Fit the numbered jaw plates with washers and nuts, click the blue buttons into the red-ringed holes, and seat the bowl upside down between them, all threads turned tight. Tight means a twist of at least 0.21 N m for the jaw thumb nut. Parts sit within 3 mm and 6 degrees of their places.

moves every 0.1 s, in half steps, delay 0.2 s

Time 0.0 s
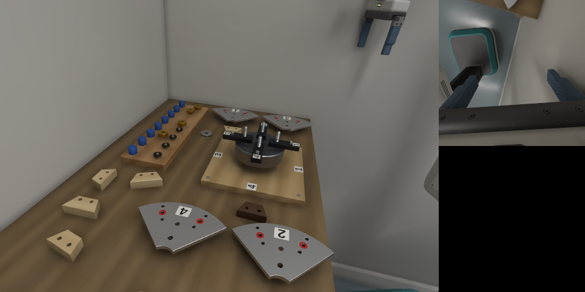C531 R615530449500600500491500600110e646435369

hold
B503500500
B512500500
B524500500
B533500500
B540500500
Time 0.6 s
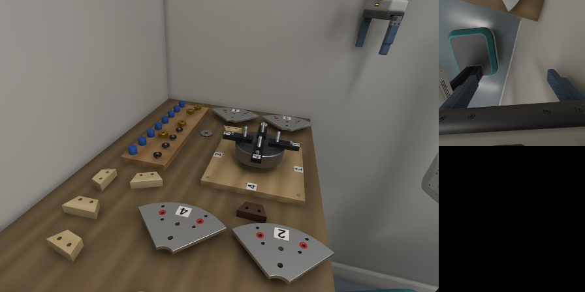C531 R612530449500600500491500600110e643435369

B544500500
B545500500
B541500500
B534500500
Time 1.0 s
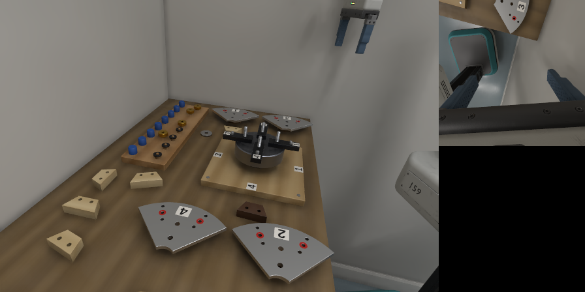C531 R593530447500600500491500600110e627435368

B525500500
B514500500
hold
hold
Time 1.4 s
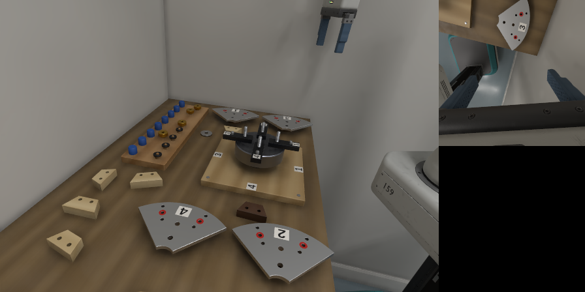C531 R580530446500600500491500600110e612435366

hold
hold
R493514500500502500500
R488532500500506500500
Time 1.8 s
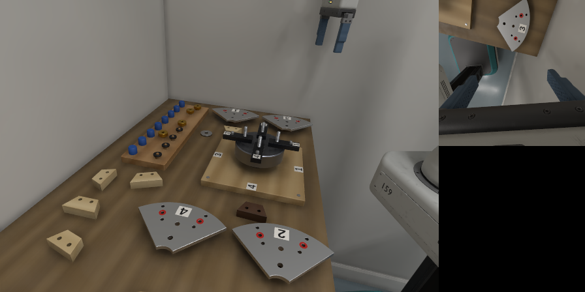C531 R580530446500600500491500600110e611435366

R480556502500510500500
R474574500500514500500
R468588502500516500500
R464594501500518500500
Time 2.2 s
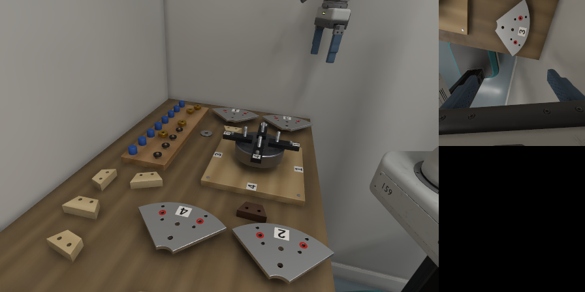C531 R577539446500600500497500600110e609436369

R464596501500518500500
R464596501500518500500
R467594501500518500500
R467588501500516500500
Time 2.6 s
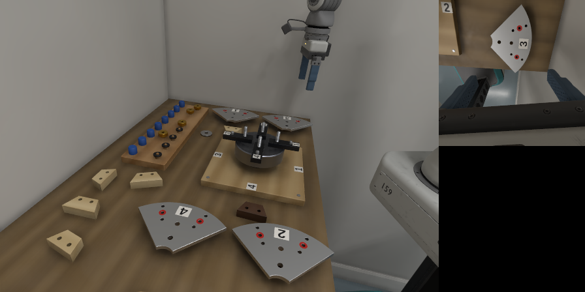C531 R569560446500600500510500599110e601441381

R474570500502512501500
R481552500502510501500
R489532498
R493516500499504502500
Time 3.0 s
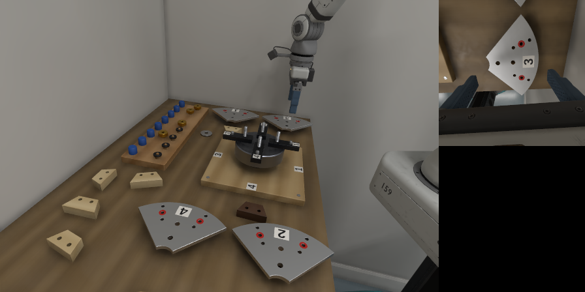C531 R562578446501600500522500597110e592450393

R497506501
R500502500
hold
hold
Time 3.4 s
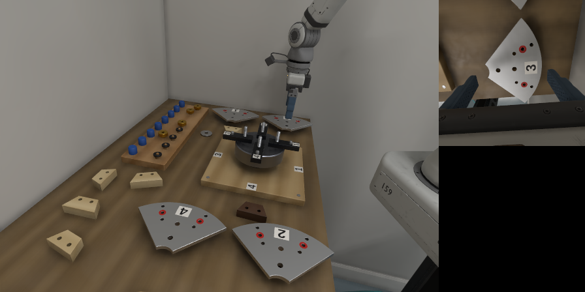C531 R561581446500600500524500597110e590451395

R500500500
hold
R500502500
R501516503
R504534505
R506544506501500498500
R504542505
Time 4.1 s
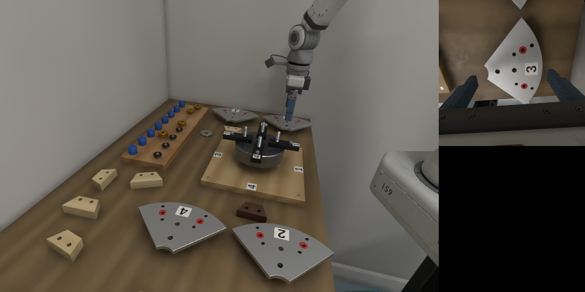C531 R561583447500600500524500597110e590452396

R502532501
R500518500
R500508500
R500504500
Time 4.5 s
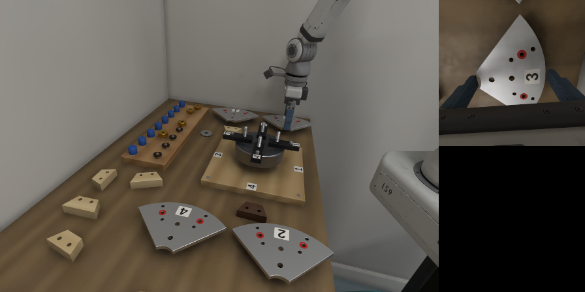C531 R562592448501600500524500597110e587457401

hold
hold
R500498500500500500460
R500498500500500500460
R500500500500500500460
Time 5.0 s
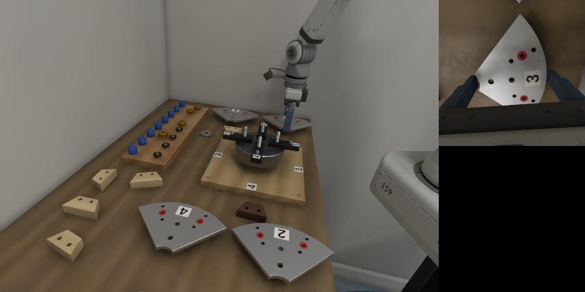C531 R562592448500600500524500597110e587457402

R500500500500500500460
R500500500500500500490
R500500500500500500490
R500500500500500500490
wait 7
R500484500
R498466499
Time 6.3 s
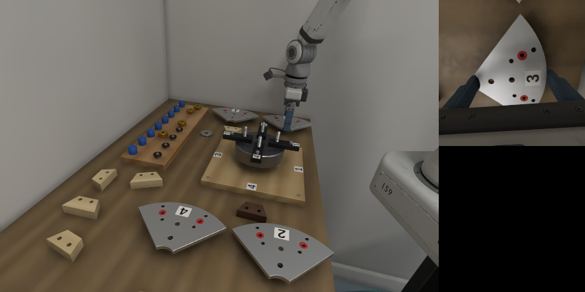C531 R562592448500600500524500597105e587457401

R494440494500494500500
R489420488500488500500
R477412476500476500500
R465414462500464500500
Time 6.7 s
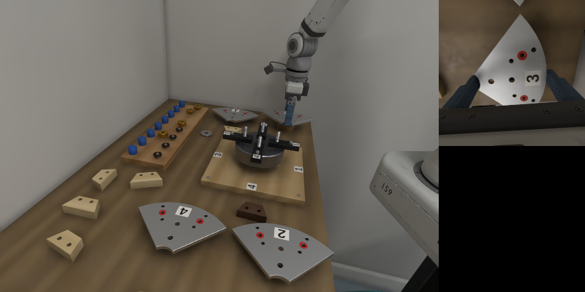C531 R561585447501600500522500597105e589453397

R453428447500454500500
R442444438500446500500
R434464431499442502500
R430480426499440502500
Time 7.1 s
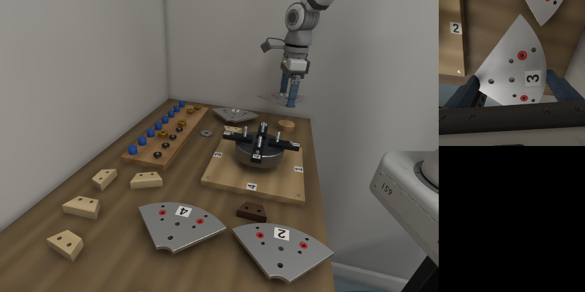C531 R554568439501600501497499600105e592445383

R430492424500440500500
R431498422498440499500
R430500424497440501500
R429500425499440502500
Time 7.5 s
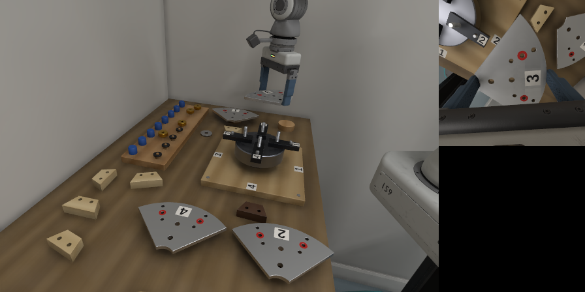C531 R538562421501600501448500586105e587442372

R430500424500440500500
R430500424500440500500
R434502431499446502500
R444502442499454502500
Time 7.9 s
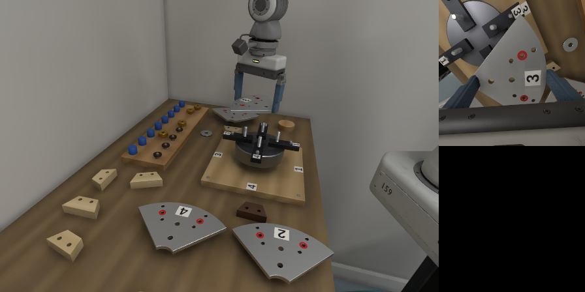C531 R524562406501600501419500559105e582442367

R463510461499468502500
R479518477499482502500
R492516490500492500500
R498510496
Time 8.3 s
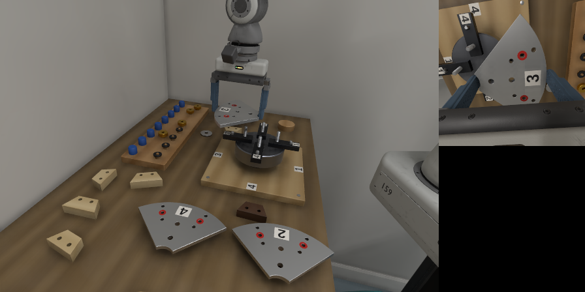C531 R513564393500600501404500527105e576444363

R500506500
hold
hold
hold
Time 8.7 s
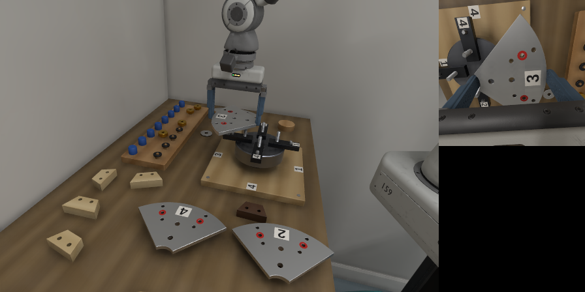C531 R511567391500600501403500524105e574445363

hold
R500502500
R498506499
R498508499
R500506500
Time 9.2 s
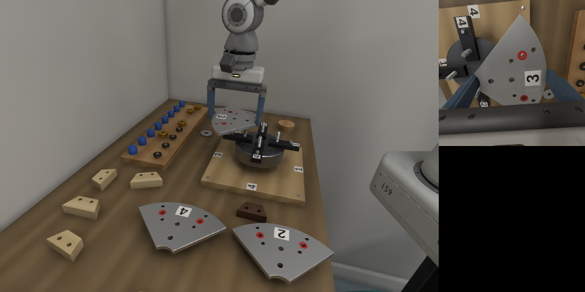C531 R511567392500600501403500524105e574446364

R500506500
R500508500
R500510500
R500510500497500501500
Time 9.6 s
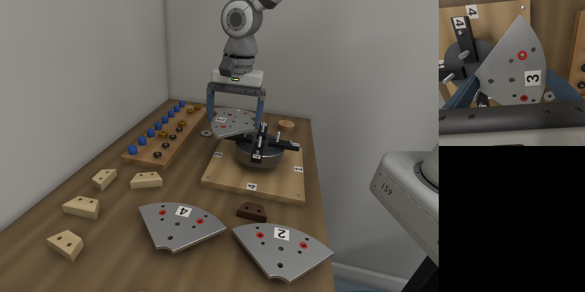C531 R511569392500600501403500524105e572446364

R502510501
R502510501500500500500
R501508498
R501508498
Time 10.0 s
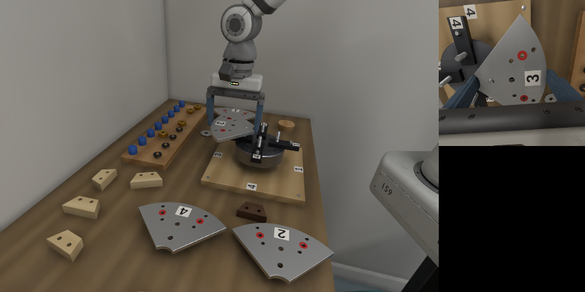C531 R511572392500600499403500524105e571447365

R500510500
R500510500
R500510500
R500508500
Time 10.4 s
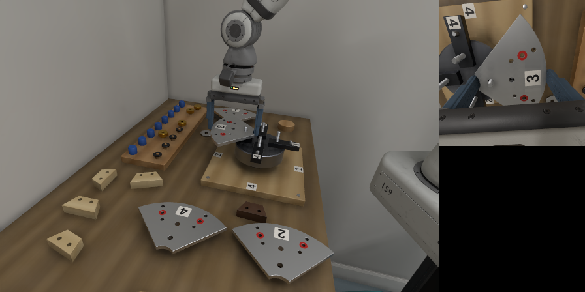C531 R511574392500600500403500524105e570448365

R500504500
hold
hold
R500498500500500500500
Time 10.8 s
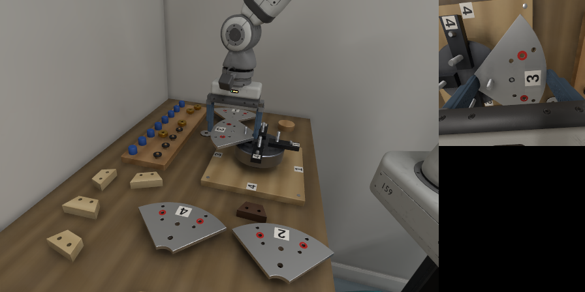C531 R511576392500600500403500524105e569449366

hold
hold
hold
R500500500500500500510
hold
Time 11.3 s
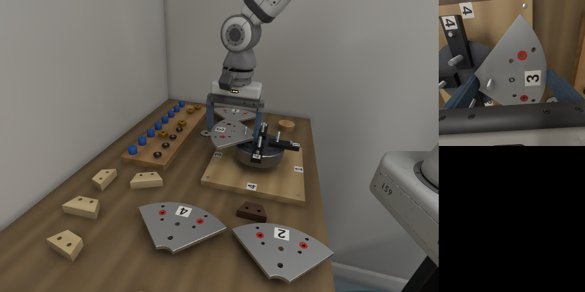C531 R511576392500600500403500524105e569449366

hold
hold
R500494500
R500480500
R501464498
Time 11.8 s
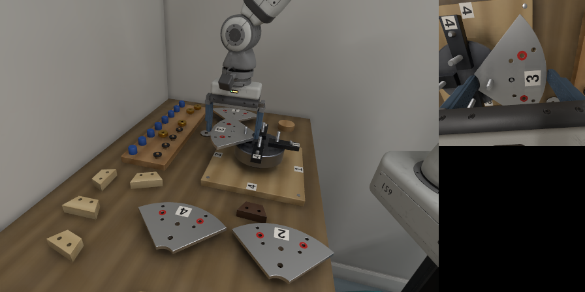C531 R511576392500600500403500524110e569449366

R499454494500496500500
R493456484500488500500
R484472462498472499500
R472488438498454499500
